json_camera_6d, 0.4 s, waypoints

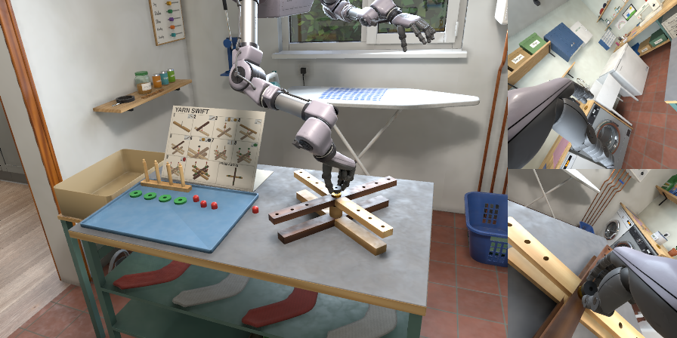R 248 55 1232, 7 91 40, 83 -28 49, 23, tips 15 27 124, 22 66 126, 5 65 125, -12 41 57, -27 38 52. L 633 -488 1603, 42 90 15, -35 1 94, 96, tips 15 12 123, 26 -105 124, 5 -106 125, -16 -106 122, -40 -102 103. Base. Camera 691, -7 -91 -41
{"right": {"position": [0.248, 0.055, 1.232], "rotation": [-0.560, -0.300, 0.772, 0.825, -0.278, 0.491], "gripper": 0.023, "thumb": [0.015, 0.027, 0.124], "index": [0.022, 0.066, 0.126], "middle": [0.005, 0.065, 0.125], "ring": [-0.012, 0.041, 0.057], "little": [-0.027, 0.038, 0.052]}, "left": {"position": [0.633, -0.488, 1.603], "rotation": [-0.838, 0.444, -0.316, -0.350, 0.005, 0.937], "gripper": 0.096, "thumb": [0.015, 0.012, 0.123], "index": [0.026, -0.105, 0.124], "middle": [0.005, -0.106, 0.125], "ring": [-0.016, -0.106, 0.122], "little": [-0.040, -0.102, 0.103]}, "base": [0.000, 0.000, 0.000]}

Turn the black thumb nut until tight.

{"right": {"position": [0.249, 0.055, 1.233], "rotation": [0.246, -0.408, 0.879, 0.967, 0.039, -0.253], "gripper": 0.008, "thumb": [0.018, 0.047, 0.118], "index": [0.021, 0.052, 0.122], "middle": [0.005, 0.055, 0.121], "ring": [-0.011, 0.041, 0.057], "little": [-0.027, 0.039, 0.052]}, "left": {"position": [0.633, -0.488, 1.603], "rotation": [-0.838, 0.446, -0.316, -0.350, 0.006, 0.937], "gripper": 0.096, "thumb": [0.015, 0.012, 0.123], "index": [0.026, -0.105, 0.124], "middle": [0.005, -0.106, 0.125], "ring": [-0.016, -0.106, 0.122], "little": [-0.040, -0.102, 0.103]}, "base": [0.000, 0.000, 0.000]}
